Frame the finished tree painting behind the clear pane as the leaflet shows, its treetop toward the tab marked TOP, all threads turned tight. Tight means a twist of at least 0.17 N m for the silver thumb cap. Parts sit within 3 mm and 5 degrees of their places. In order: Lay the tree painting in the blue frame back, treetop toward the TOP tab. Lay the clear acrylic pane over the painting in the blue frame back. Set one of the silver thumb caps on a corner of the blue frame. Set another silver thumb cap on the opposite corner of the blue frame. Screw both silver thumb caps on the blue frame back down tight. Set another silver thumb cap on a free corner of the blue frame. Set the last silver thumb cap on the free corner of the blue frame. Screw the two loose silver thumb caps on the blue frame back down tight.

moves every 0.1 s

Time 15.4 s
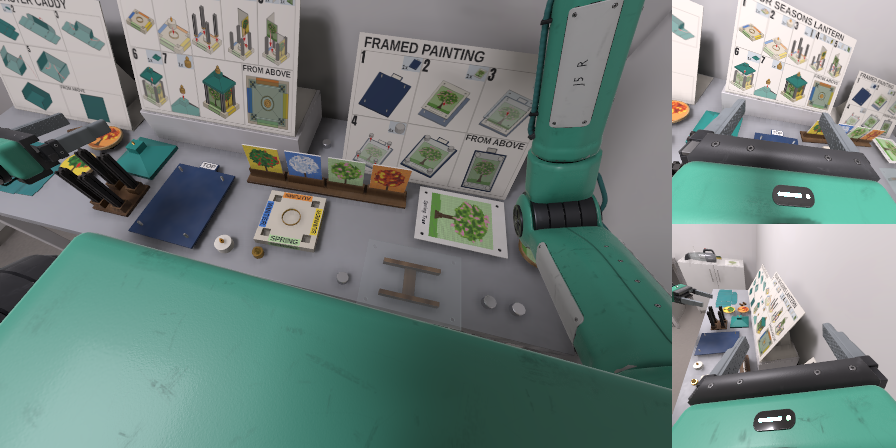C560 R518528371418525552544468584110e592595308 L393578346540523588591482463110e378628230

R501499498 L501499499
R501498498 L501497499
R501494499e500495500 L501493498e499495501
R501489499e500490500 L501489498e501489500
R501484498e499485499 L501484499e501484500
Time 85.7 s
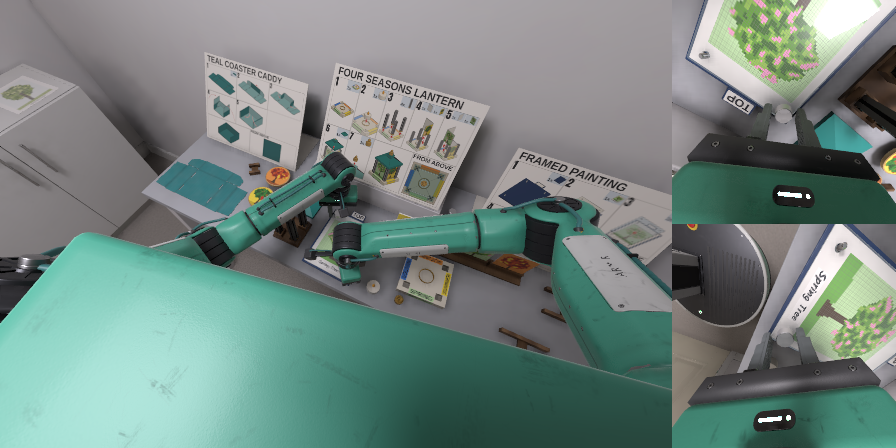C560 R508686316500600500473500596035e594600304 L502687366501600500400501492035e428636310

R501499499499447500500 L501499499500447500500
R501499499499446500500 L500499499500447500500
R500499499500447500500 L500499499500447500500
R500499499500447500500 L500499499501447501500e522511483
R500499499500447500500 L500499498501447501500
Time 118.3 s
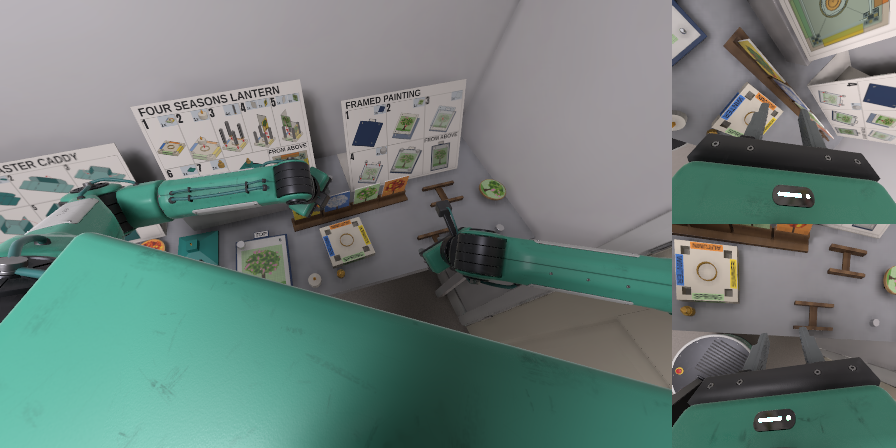C560 R561652323499588548586477545045e646584265 L491653358521588542551453572045e388608320

R535507516494491495500 L510499530488484498531
R541509518492486493500 L512498535485475496500
R543509519492481491500e509473496 L511499536483467495540
R542508519492479491500 L511498537484463495522
R542508519491479492500 L512498537485462497518
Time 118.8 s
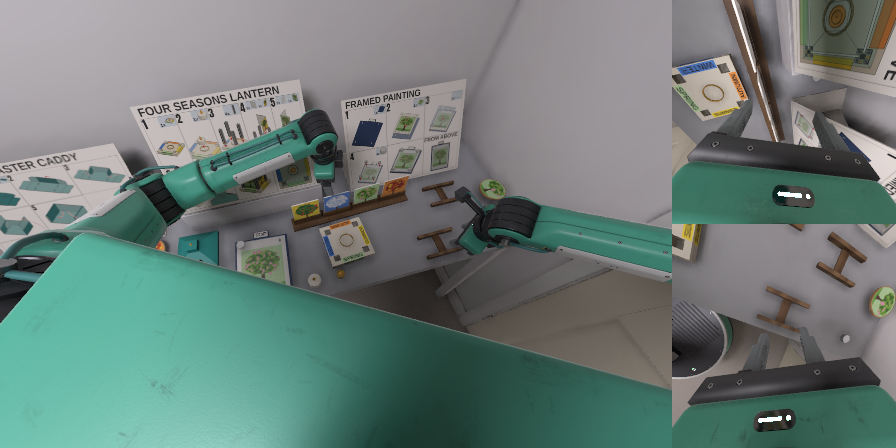C560 R585658334499594533563475574045e651571261 L497653380510597521495480598100e406612328

R542508519491479493500 L511498536486462499500
R542509518492478494500 L510500534487463500506
R541511518492478494500 L508506529491470501500
R540515518492478494500 L505514524494478501500
R538519517493478495500 L500523517498488501500
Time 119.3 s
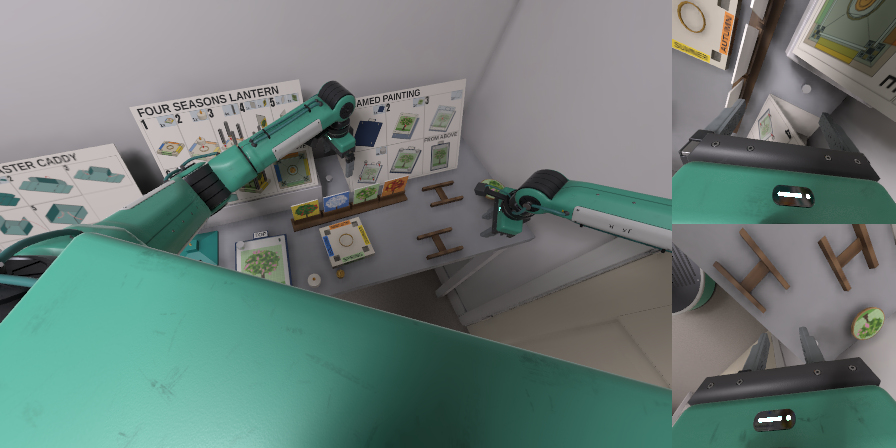C560 R608665345499598518524483595045e650566264 L502658396502600504443498582110e428612335

R536522516493478496500 L497529512
R535523516493477497500 L496531509501500500500
R536523516493477497497 L496529508
R535523516493478498500 L497522505
R532521515494478499500 L498513503
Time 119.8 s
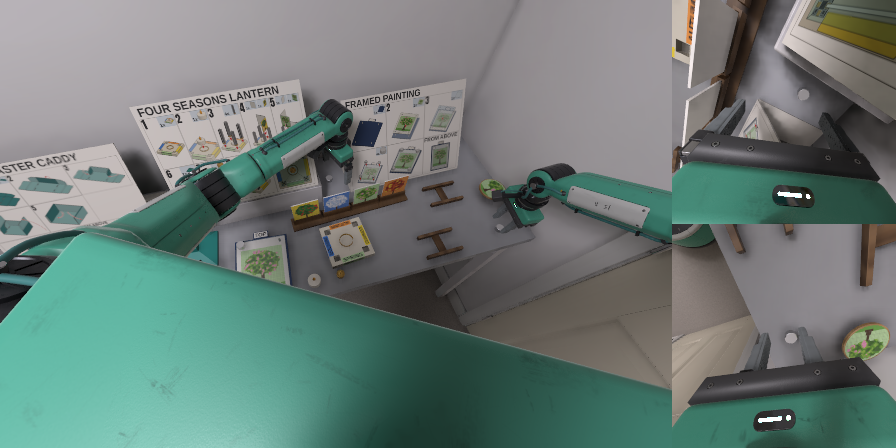C560 R629678354499600504482496598042e644572273 L501673401501600504442497581110e433614333

R523515510496482499500 L498506501
R514509506497487499500
R506503503499493499500
hold
hold
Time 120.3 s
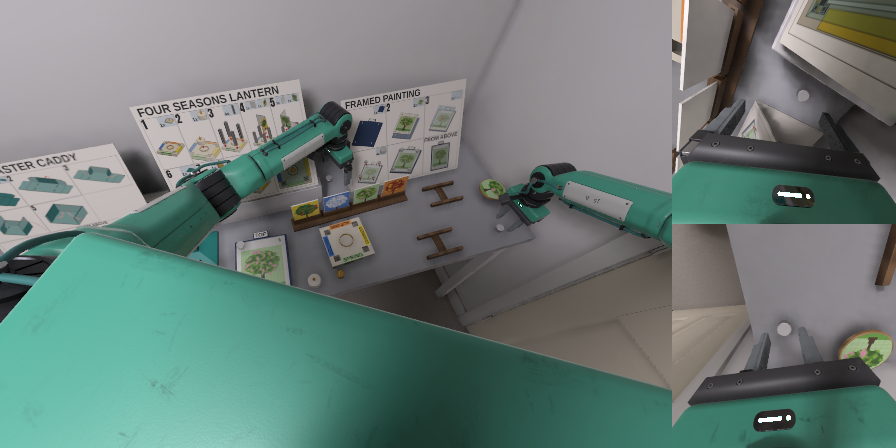C560 R635682357500600500466500594042e640577278 L501674401501600504442497582110e433615333

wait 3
R500498499
hold
R499498499
hold
hold
L498502499
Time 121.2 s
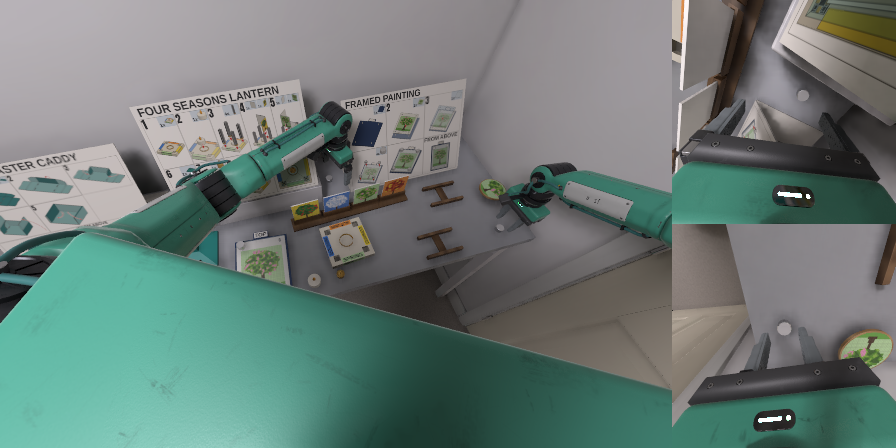C560 R635682357500600500466500594042e640577278 L501674401501600504442497582110e433615333

L498506500
L497512500500501500500
L497516499
L498519499
L498520499
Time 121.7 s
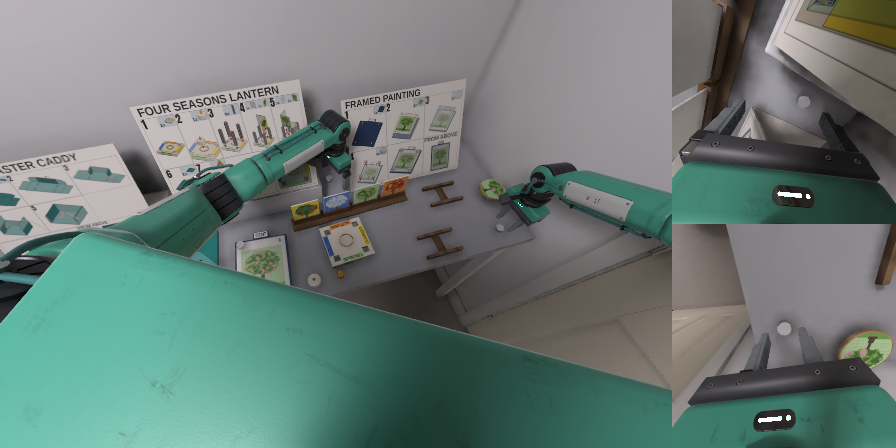C560 R635682357500600500466500594042e640577278 L500682401501600504443497582110e434617332

L498521499
L499520499
L500516498
L500512498500500500490
L499506497
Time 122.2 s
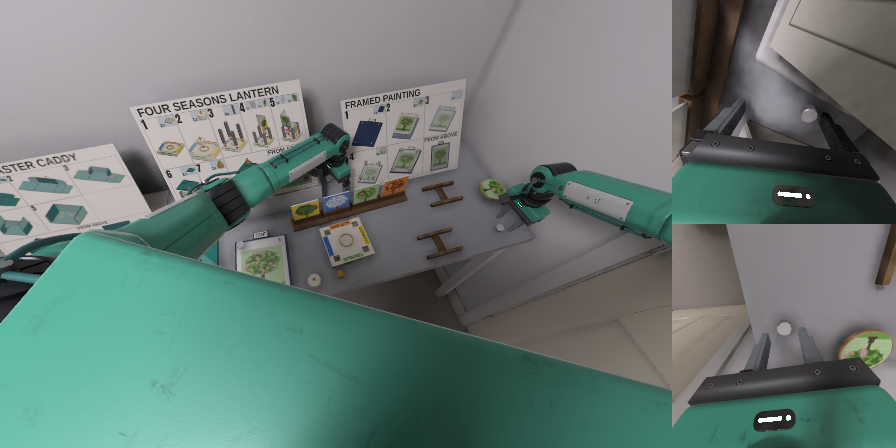C560 R635682357500600500466500594042e640577278 L500692401501600504443497582110e438619330

L500501496499500500479
L501499496
L501499495499500500489
L501500494
L501499494500500500489
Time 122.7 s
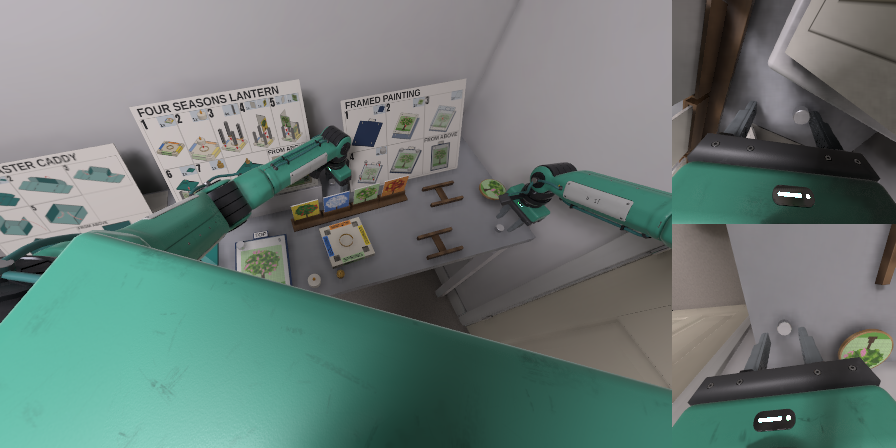C560 R635682357500600500466500594042e640577278 L501693399501600502443499582078e438619329

L501499494499500500500
L501500494499500500489
L501500495499500500500
L501499495499500501489
L501499494
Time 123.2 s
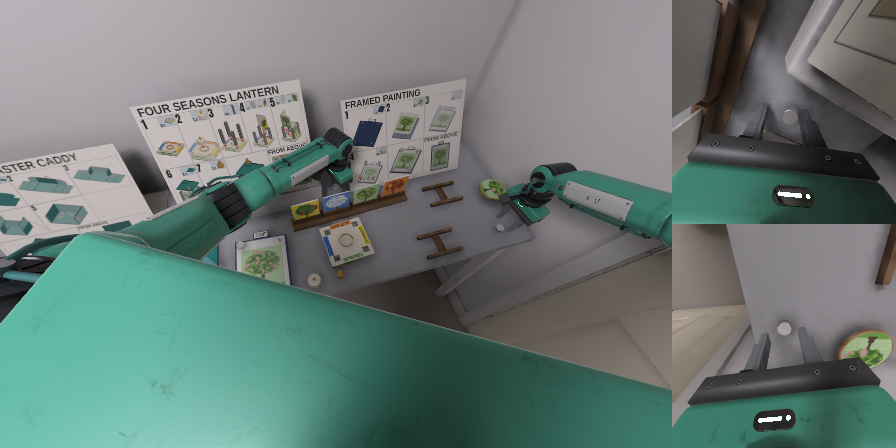C560 R635682357500600500466500594042e640577278 L502693396500600501443500582045e438620329

L501499494499500500497
L500499496e502497503
L500499498
hold
hold
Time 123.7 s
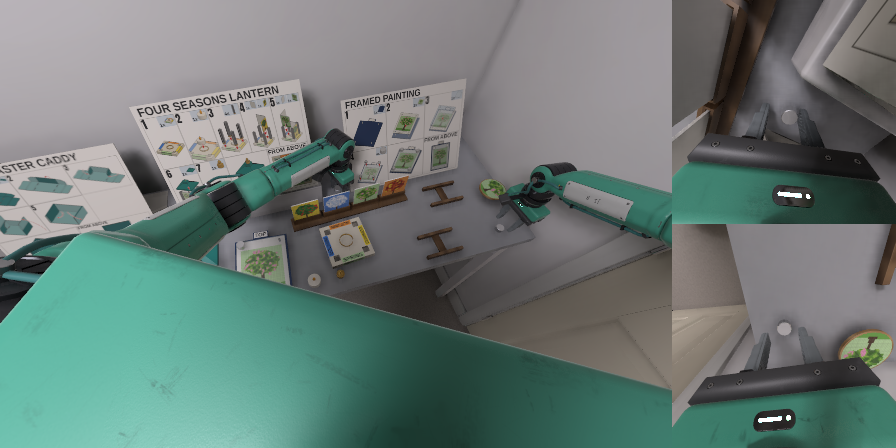C560 R635682357500600500466500594042e640577278 L502693395500600500443500582042e438620329

hold
R499500499500498500500 L499499500500499500500
R499502499500496500500 L498499501500497500500
R500505499500493500500 L498500502500495500500
R500507499500491500500 L498500503500494500500
R499509500500492500500 L498499503501496500500
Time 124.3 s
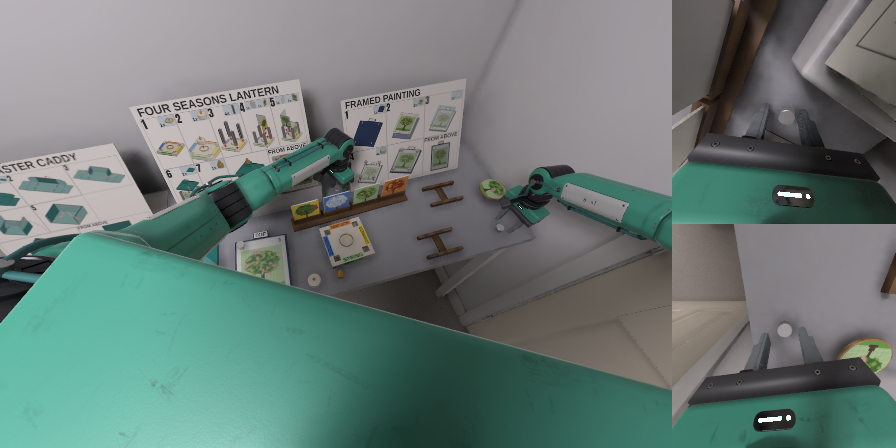C560 R635684357500600500458500591042e639579278 L502693396500600500438500579042e439620329

R499510500500494500500 L499499502501497500500
R499510499 L499499501
R499510499500499499500
R499507499
R499504499500500500500 L499499499
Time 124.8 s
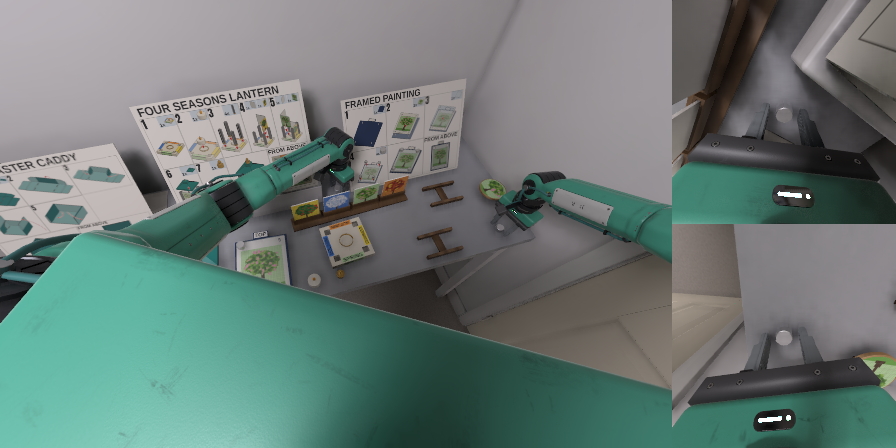C560 R635691357500600500451500587042e636583280 L502693397500600500436500576042e439619329

R499501499
hold
R499499499500500500460 L499499499500500499460
R499499499500500500460 L499499499500500499460
R499498499500500500460 L499499499500500500460
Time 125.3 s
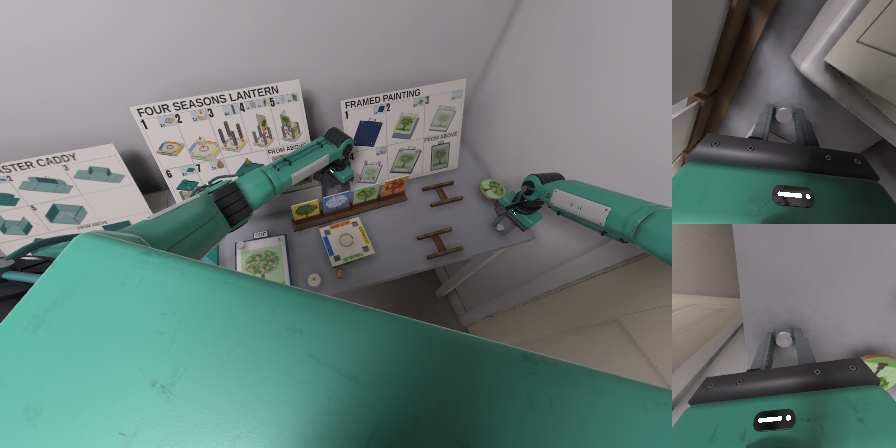C560 R635692357500600500452500588025e636584280 L502693397500600500436500576024e439620329

L499499499500500500476
hold
hold
hold
R499499499
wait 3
R499492499 L499493499
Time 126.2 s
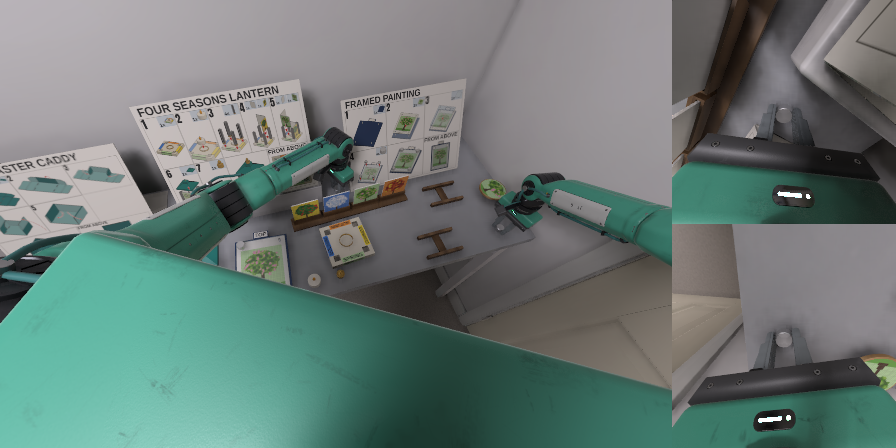C560 R635691357500600499452500587024e636584280 L502693397500600500436500576024e439620329

R498483499 L499485499
R494473499501500500500e507482499 L499473499
R486466500503500500500 L499464499
R476462500505500500500 L499459499
R467463500506500500500 L499458499
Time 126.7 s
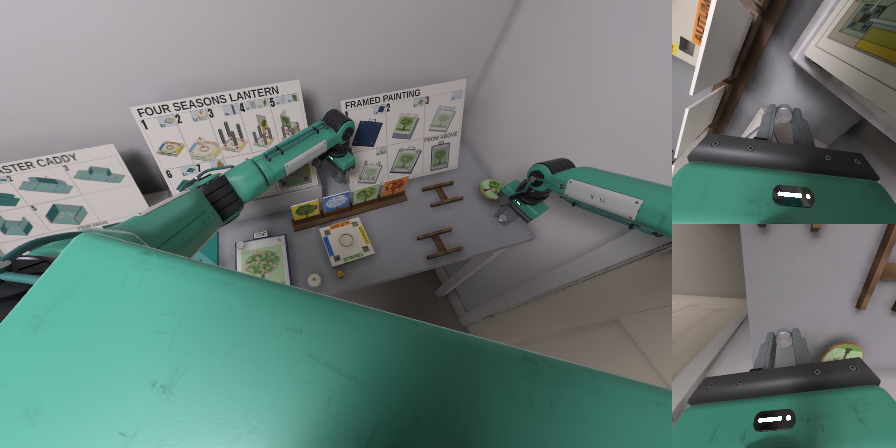C560 R627675357500600505452495587024e642573276 L502676397500600501436500576024e434617331

R462464501507500500500 L498458498
R459465501507500500500 L498460496500500500500
R458466501508500501500 L495468488502500499500
R457469501508500501500 L492478477505500498500
R454475501508500501500 L489488465507500496500
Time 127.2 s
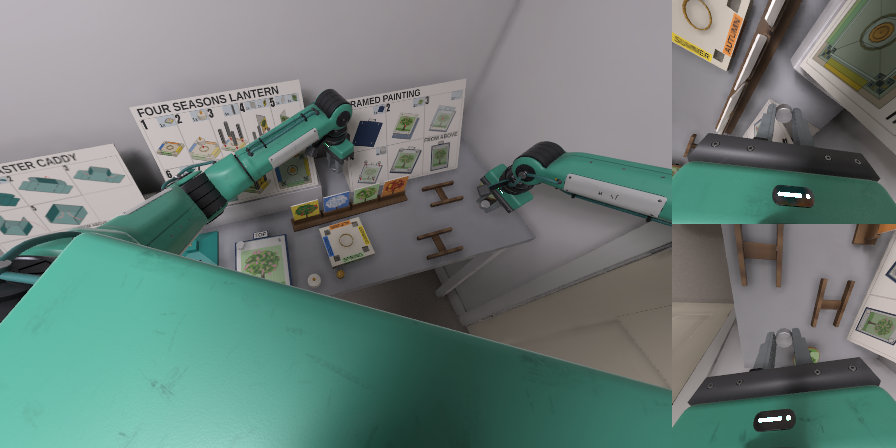C560 R604657358499598520452482586024e645563274 L500658389503600506435497576024e425615332

R451481501509500500500e493493512 L487495458509500495500
R448488501510500500500 L486498455510500495500e459513474
R447492502510500501500 L486498453510500495500
R447494502510500501500 L486497453509500494500
R448495501511500501500 L486496453509500494500
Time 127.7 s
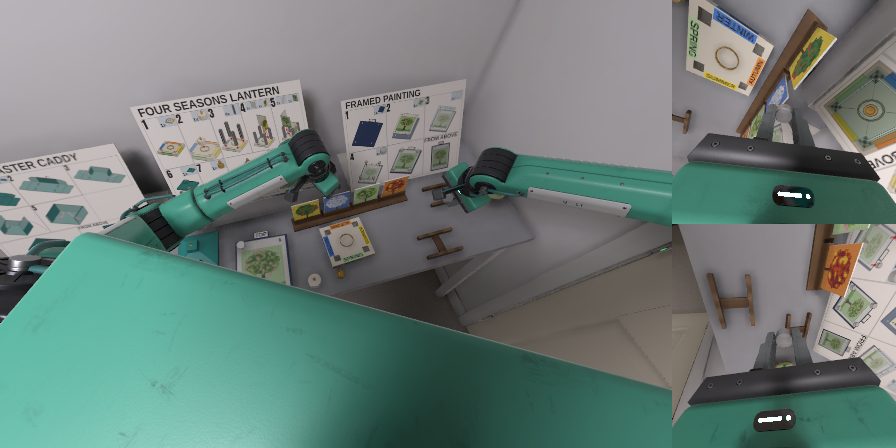C560 R576652360499593538452466581024e640563281 L492657365513596525434490575024e403623317

R449495500510500501500 L486494454510500495500
R453494501509500500500 L487494454510500495500
R465495501507500500500 L487495456510500495500
R478497500505499500500 L488495459509500495500
R490498499 L492495469507500497500
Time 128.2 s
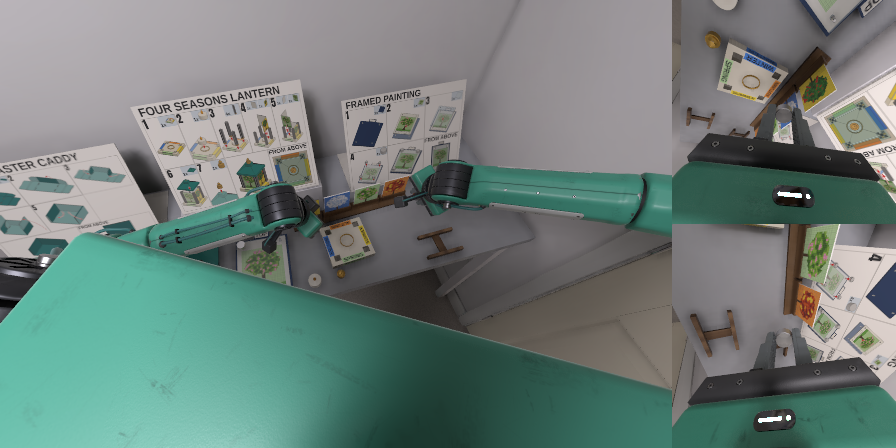C560 R557651361499587549451456576024e633569290 L485654341522588542433482572024e385624300

R498499499501500501500 L495497480504500498500
L498499490
hold
R500499499
hold
hold
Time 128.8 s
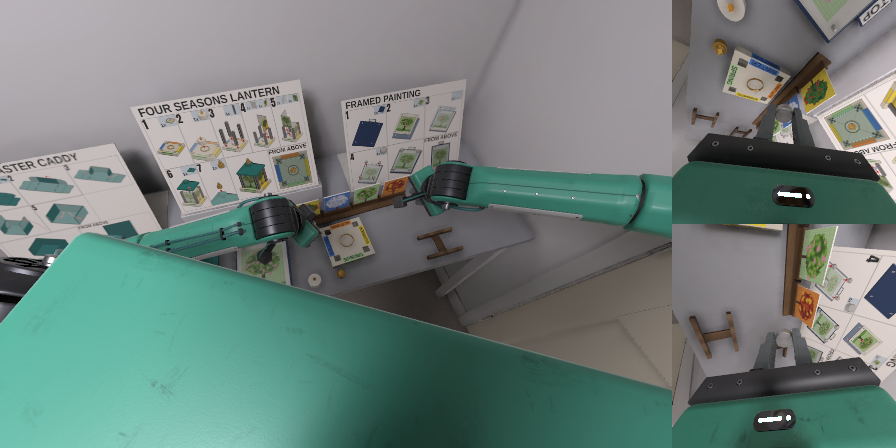C560 R556651361498587550452455576024e632570290 L484653338523587544433482572024e382623296

hold
R501499499 L501500499
hold
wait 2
R500499498 B500500502
B501498511
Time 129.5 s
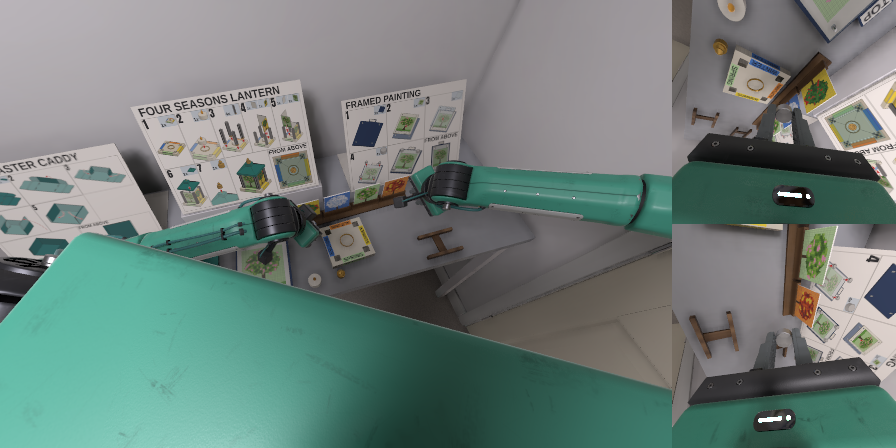C560 R557651361498587550452455576024e632570290 L484653338523587544433482572024e382624296

R500499499500500499500 B501495523
B502493535
B503492546
B504490556
B504489564
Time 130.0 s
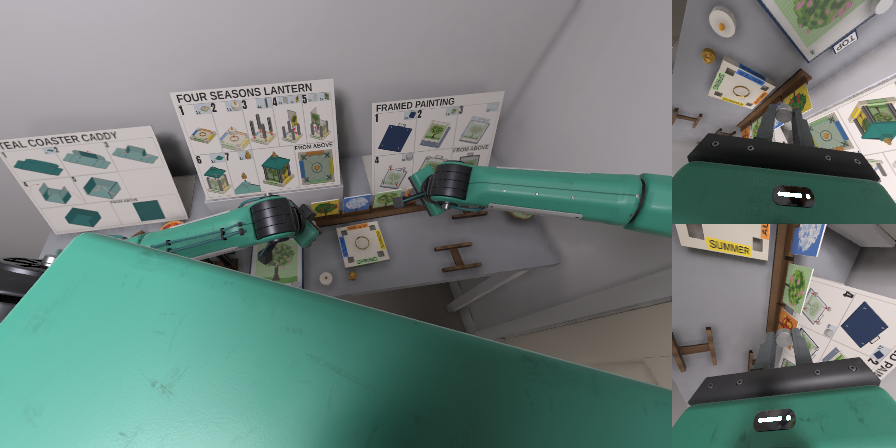C560 R557651361499587550452456576024e632570290 L484653338523587544433482572024e382624296

B504488569
B505487573
B505487575
B505487574
B505487572
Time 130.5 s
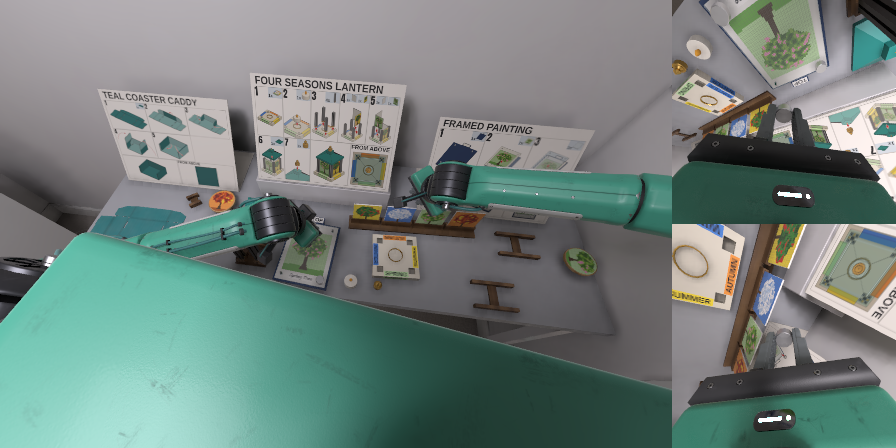C560 R557651361499587550452456576024e632570290 L484653338523587544433482572024e382624296

B505488568
B504490560
B503491552
B502492542
B502494531
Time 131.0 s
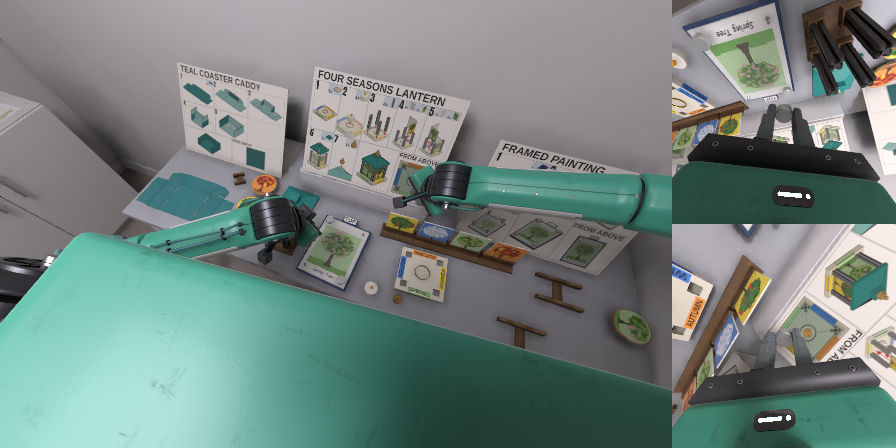C560 R557651361499587550452456576024e632570290 L485653338524587544433482572024e382624296

B501497519
hold
hold
R499499498 B500500500
R496500497498500500500 L500501497498500501500
